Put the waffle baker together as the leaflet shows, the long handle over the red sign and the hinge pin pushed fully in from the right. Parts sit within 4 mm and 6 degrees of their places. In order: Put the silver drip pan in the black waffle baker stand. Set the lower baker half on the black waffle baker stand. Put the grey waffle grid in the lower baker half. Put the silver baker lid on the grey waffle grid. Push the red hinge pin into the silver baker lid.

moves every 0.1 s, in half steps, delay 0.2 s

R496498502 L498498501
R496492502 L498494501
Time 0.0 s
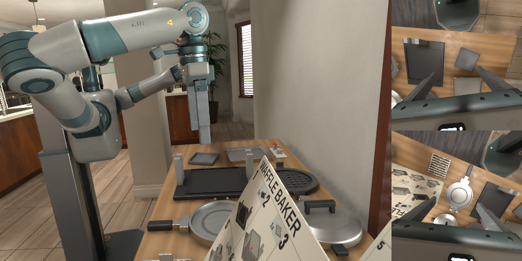C514 R498539402500600500485500599128e417488379 L500555528500600500485500599128e477501609

R496480502e504482500 L496482502e501486497
R498462501e504464500 L496464502e501466497
R499444503e505446502 L497444503e501450497
R497434503e504440505 L497434503e500442496
R497434503e504440505 L498434501e500444496
R496440502e503444503 L498440501e500446496
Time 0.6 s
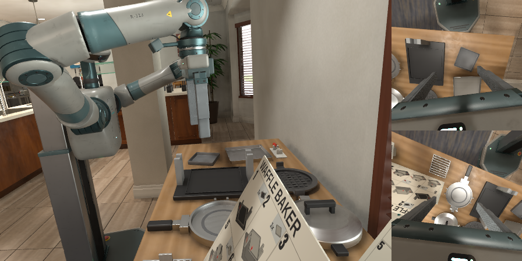C514 R498534402500600500485500599128e417483379 L500550528500600500485500599128e477496609

R498444501e505446502 L498444501e500450496
R498448501e504450500 L498448501e501452497
R496450502e504452500 L496452502e501454497
R497462503e503458497 L497464503e504460498
L497478503
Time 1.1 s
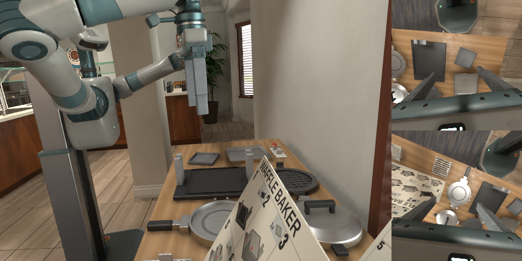C514 R498521402500600500485500599128e417471380 L500537528500600500485500599128e477484608

hold
L498498501
hold
R496494502
hold
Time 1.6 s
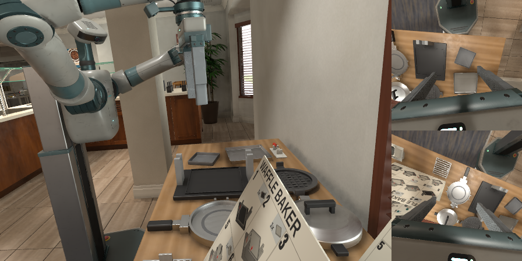C514 R498517402500600500485500599128e417465379 L500533528500600500485500599128e477479609

hold
hold
R498496501499500498500
R501496502500500496500
R502494504502502495500
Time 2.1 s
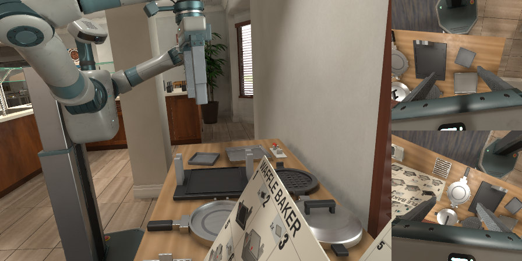C514 R498517402500600500485500599128e417465379 L500533528500600500485500599128e477479609

R503492503503502492500
R504492505502502490500e493500499
R507490506502502488500e490500498
R508488508504502488500e488500496
R509486507505502485500e487506495
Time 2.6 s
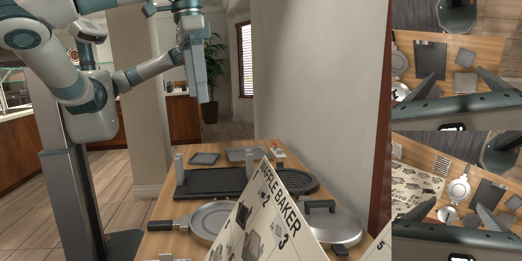C514 R499516402505600502486499599128e416466378 L500533528500600500485500599128e477479609

R512484508506504482500e484508494
R512482508508504482500e484510492
R515478511507504480500e482510492
R515478511508504477500e481512491
R519476514508504477500e479514491
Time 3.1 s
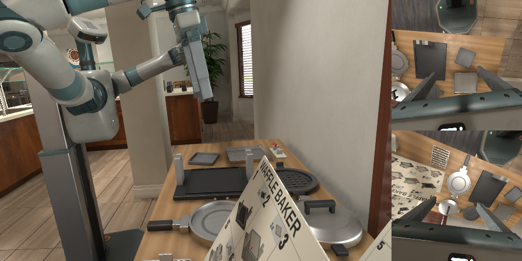C514 R502513403517598505488497599128e412467377 L500533528500600500485500599128e477479609

R519470514509504475500e478516490
R521468515510502472500e476518490
R522464517511502469500e476522489
R526462520512500467500e476522489
R531458522511498465500e478524488
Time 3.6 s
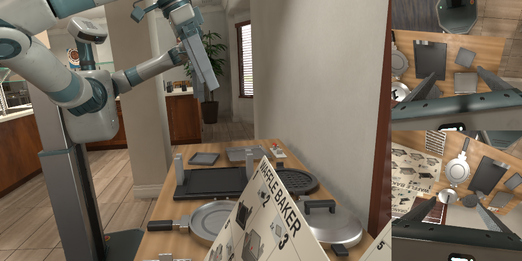C514 R507508406535593511489492599128e406470375 L500533528500600500485500599128e477479609

R540454522508492458500e478526488
R549450525501486452500e479530487
R558450525495478446500e482530488
R561454527485472443500e487528490
R563458526476468443500e490524491
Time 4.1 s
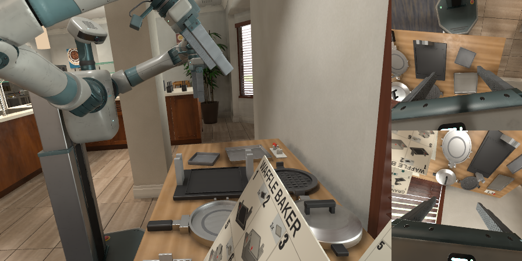C514 R516499410560578519481491598128e400476372 L500533528500600500485500599128e477479609

R561462527467464442500e495520493
R557464528458462442500e495516493
R553468532453460439500e498514494
R544468538448460437500e498514494
R534468544445460436500e498514496
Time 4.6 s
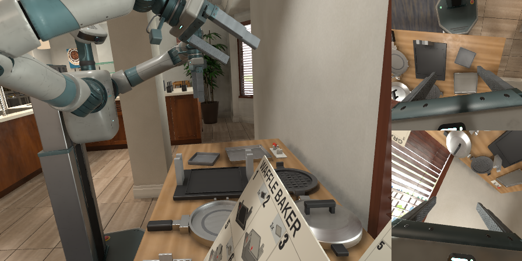C514 R530491416582552524459524588128e398480371 L500533528500600500485500599128e477479609

R524468553442460433500e498514496
R512466560442460433500e500514496
R500462567445462430500e502516495
R485456573450464428500e501522493
R469448580458464425500
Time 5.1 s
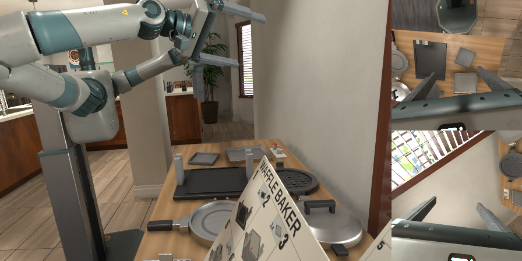C514 R536484427591518537465580549128e397482370 L500533528500600500485500599128e477479609

R453438589468464424500
R432428598483460423500e518556486
R412420606498454427500e528570484
R393420608508446436500e536570487
R382426606513442449500e546570491
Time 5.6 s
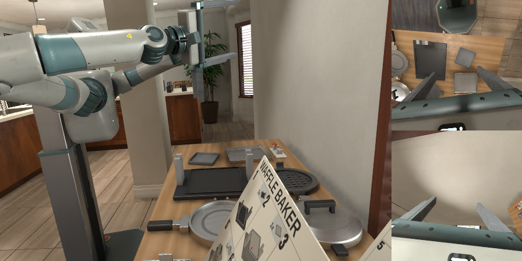C514 R528472444580483558503597525128e397489368 L500533528500600500485500599128e477479609

R376440602513438458500e553572493
R372454599508434466500e562562498
R369470596501432471500e570558501
R366488593494430476500e574548506
R364506589486432478500
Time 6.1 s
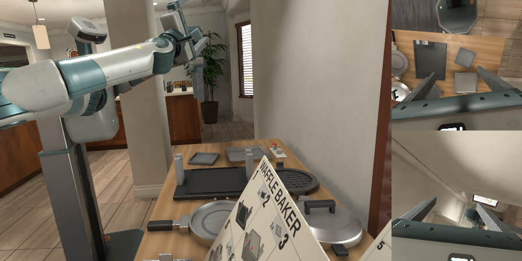C514 R500458467532455583522589540128e408506366 L500533528500600500485500599128e477479609

R366524584477432481500
R370542578469436483500e580528516
R378556571463438483500e582518520 Le501500497
R387570560456444484500e582508524
R394584553447446483500e583496526 Le500502496
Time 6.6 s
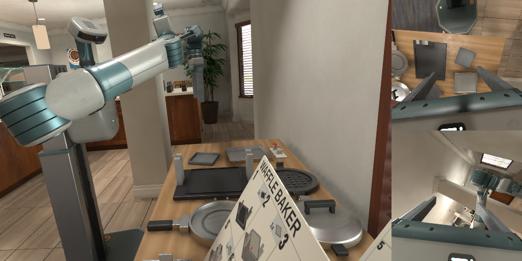C514 R475462484487466593517591536128e421512368 L500533528500600500485500599128e477479609

R405596546440450482500e581488529
R425598534438460482500e576480531
R442600522437468483500e569478530
R457600511436474481500e565472531
R473600503433480480500e561462533
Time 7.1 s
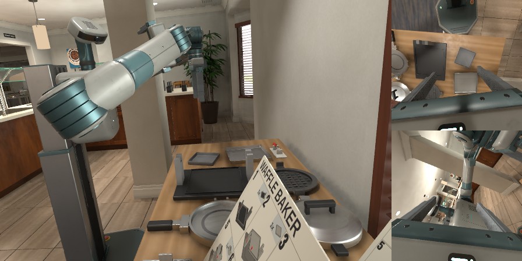C514 R455481493452505587521598506128e436511373 L500533528500600500485500599128e477479609

R487594495432486478500e557458533
R502588488434492478500e550456531
R512580482436498477500e546456533
R522570476438502476500e542454532
R531560472440506475500e537452530
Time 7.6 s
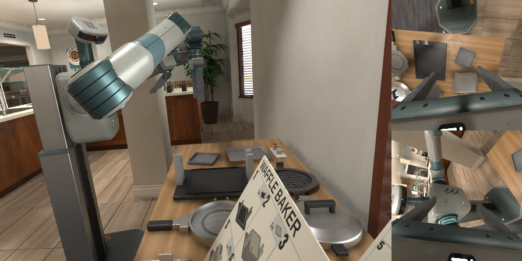C514 R451503493446552567536586463128e449503380 L500533528500600500485500599128e477478609

R537550469443510474500e529450529
R541540468448514474500e525452529
R544530466452516473500e522456528
R544520466454516474500e519456525
R544512466459516474500e515454526
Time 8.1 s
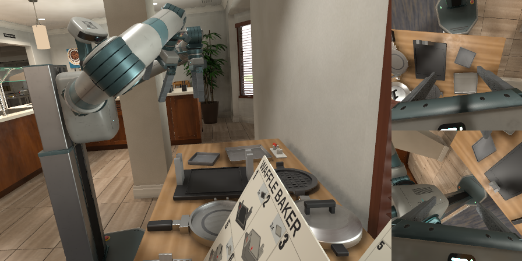C514 R460515485464585538546551427128e457491387 L500533528500600500485500599128e477478608

R543506469461518475500
R541500470466518475500
R539496473471518477500
R533492475474516479500
R530492479477514481500
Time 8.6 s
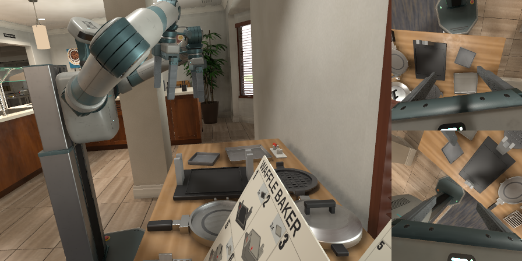C514 R469517479483597517542523412128e459484391 L500533528500600500485500599128e477479608

R525490481480512482500e501472513
R522490484485510485500
R516490487488508488500
R511490491492506490500
R507492495493506494500
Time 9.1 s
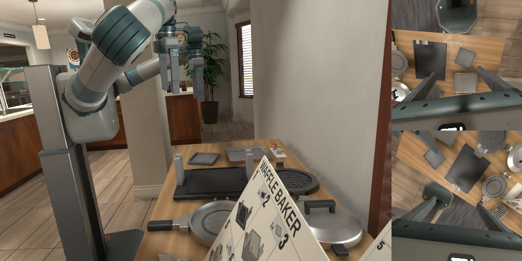C514 R475516474497600503535504406128e459478394 L500533528500600500485500599128e477479608

hold
hold
hold
hold
hold
R494498502
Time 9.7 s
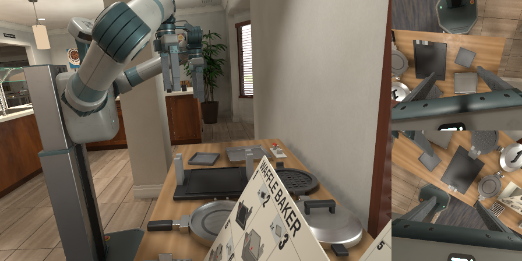C514 R477515473500600500532500405128e460476395 L500533528500600500485500599128e477479608

hold
R495496504
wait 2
R496498502
hold
B500497497
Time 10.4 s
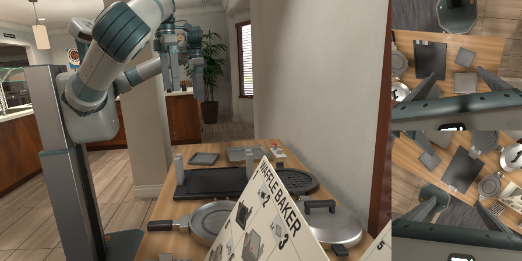C514 R477515473500600500532500405128e460475395 L500533528500600500485500599128e477479608

B501488486
B502474472
B502461459
B502451448
B501444440
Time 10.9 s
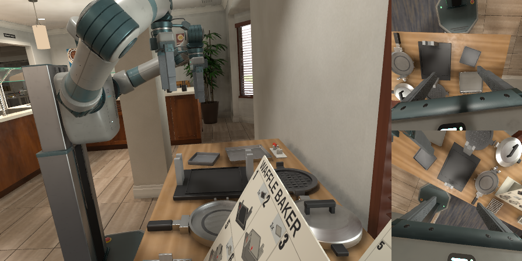C514 R475514462500600499527499404128e455476386 L501532515500600499490501600128e482479599

B501441437
B501442437
B501446441
B501453449
B502463460
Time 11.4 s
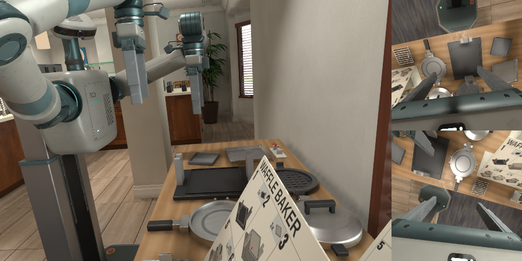C514 R460515407500600500505500400128e426476342 L498533454500600500513500599128e498478544

B502476473
B501489487
hold
hold
hold
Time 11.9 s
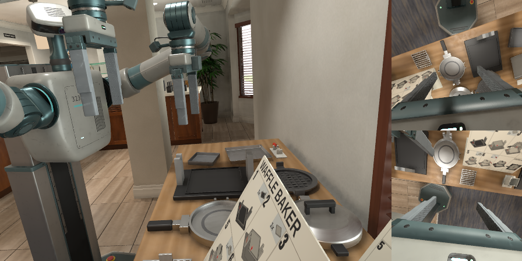C514 R449515385500600500494500400128e405475320 L492533427500600501523499597128e502479511

hold
hold
hold
hold
hold
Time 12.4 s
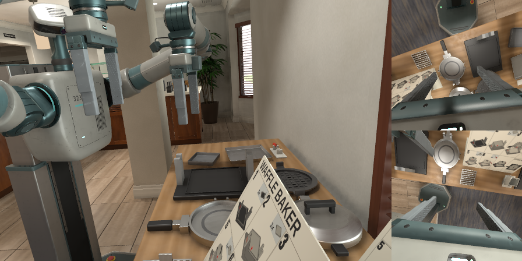C514 R449515385500600500494500400128e404476320 L492533427500600500523500597128e501479510

hold
hold
hold
L504502513
L513510524500498500500
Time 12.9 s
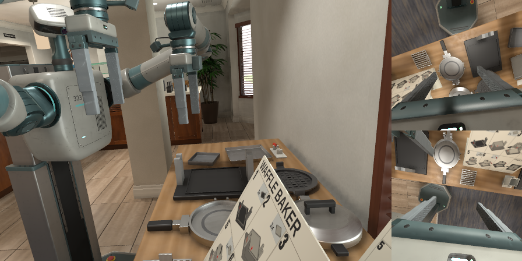C514 R449515385500600500494500400128e404476320 L492533427500600500523500597128e501479511

L527520547500496500500
L541532567500494500460
L555540586500494500460
L562548599500494500460
L566552606500492500460
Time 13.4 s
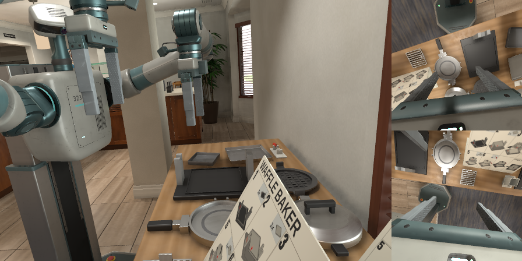C514 R449515385500600500494500400128e404476320 L497537435500600500521500598105e503481517

L568554608500492500460
L568552608500492500475e506540602
L568552608500492500500e500538599
L568552608500492500500e496538598
L568554608501492499500
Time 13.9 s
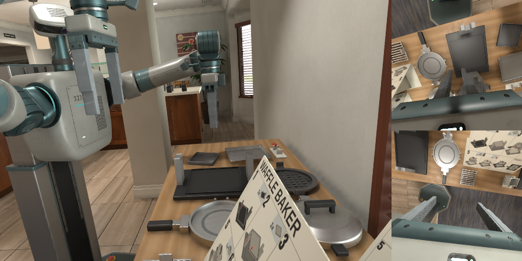C514 R450515385500600500494500400128e404476320 L512548457500600500516500599030e507491540

L569554609501492499500
L568554608501492499500
L569552609500490500500
L568554608500492500500
L569554606500492500500
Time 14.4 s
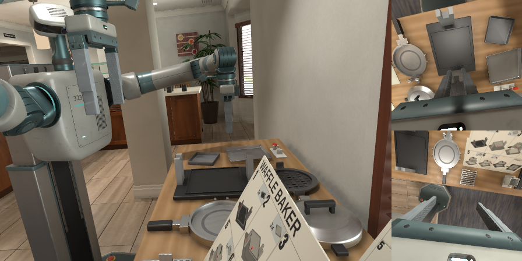C514 R450515385500600500494500400128e404476320 L527560480500600500509500600030e505499560

L566558603501492499500e479530561
L564562600500492497500
L562570596500492497500
L558580592500492497500
L554588585501494499500
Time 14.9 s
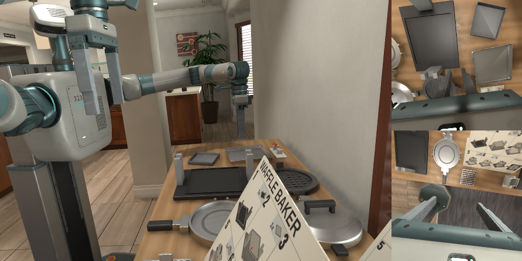C514 R450515386500600500494500400128e404476320 L542573503500600500503500600030e500507576

L547588575501494499500
L541578564
L531558548
L520538534501498499500
L508520517
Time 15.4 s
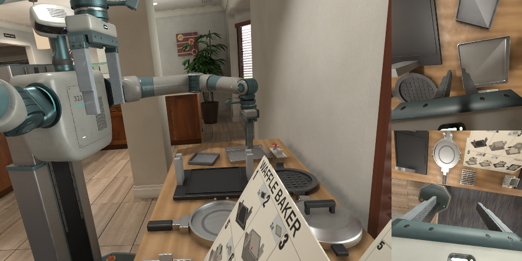C514 R450515386500600500494500400128e404476320 L553592520499600500499500600030e497516583

hold
L499500501
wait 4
L497496500
hold
hold
hold
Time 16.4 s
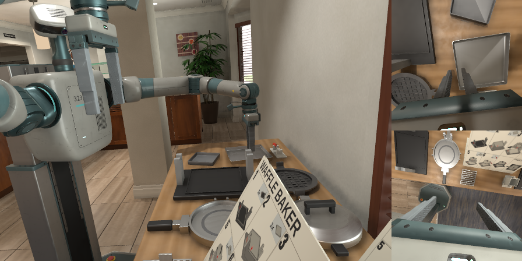C514 R450515386500600500494500400128e404476320 L555595523500600500498500600030e496519584

L497506500
L499518499499498499500
L500538497
L501552499
L501558499
L500552500
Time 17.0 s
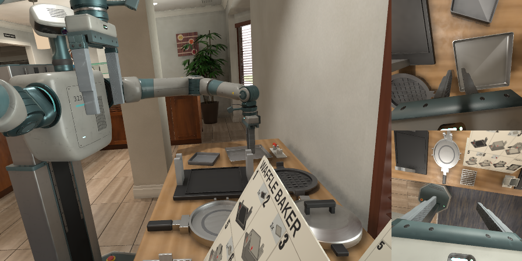C514 R449515386500600500494500400128e404476320 L555601522500600500497500600030e496522584

L499538499
L499522501
L497510500
hold
hold
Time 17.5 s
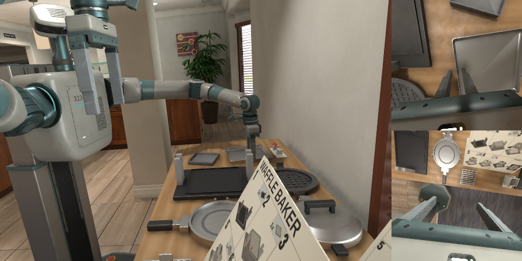C514 R450515386500600500494500400128e404476320 L555609522500600500497500600030e497525583

hold
L499498501499500501470
hold
hold
hold
L497492500
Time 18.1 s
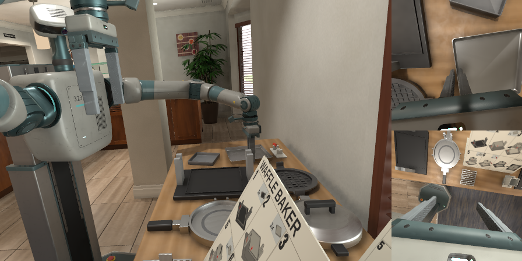C514 R450515386500600500494500400128e404476320 L555609522500600499497501600003e497526583

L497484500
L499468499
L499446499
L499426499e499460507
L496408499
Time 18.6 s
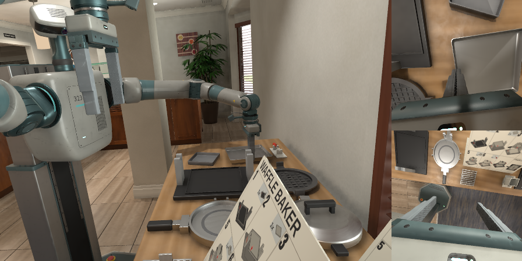C514 R450515386500600500494500400128e404476320 L555607522500600500498500600003e497525583

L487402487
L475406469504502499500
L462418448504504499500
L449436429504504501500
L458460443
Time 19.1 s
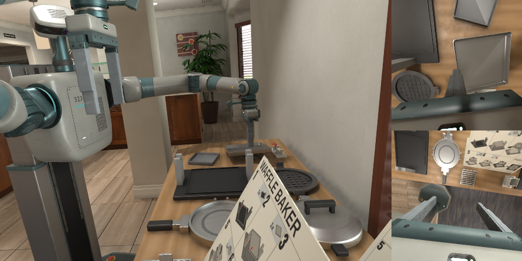C514 R449515386500600500494500400128e404476320 L554589520500600499497501600000e496515584

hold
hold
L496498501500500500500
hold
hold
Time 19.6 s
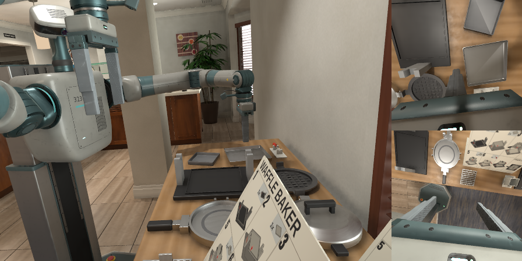C514 R450515385500600500494500400128e404476320 L547581510500600501499499600000e499511580

L503506506
L507518513
L517538525
L523556537497498500530
L528572542
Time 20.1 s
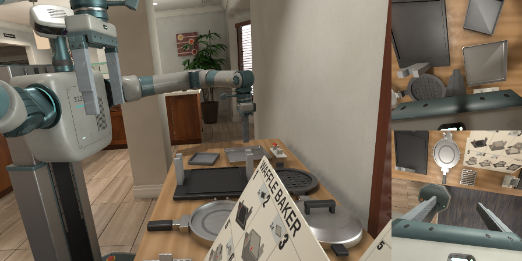C514 R449515386500600500494500400128e404476320 L547582511500600502499498600000e498512580

L528580542497496500500
L521576533
L514568523
L506556511
L501548504
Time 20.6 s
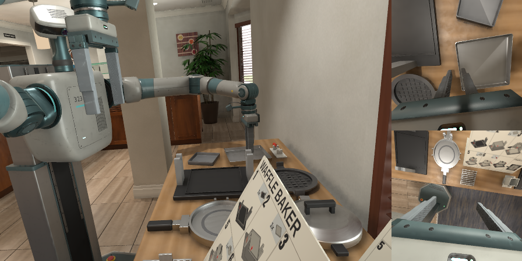C514 R450515386500600500494500400128e404476320 L553597519499600500497500600030e497520582

L499538501
L497532500
L497522500
L499516499
hold
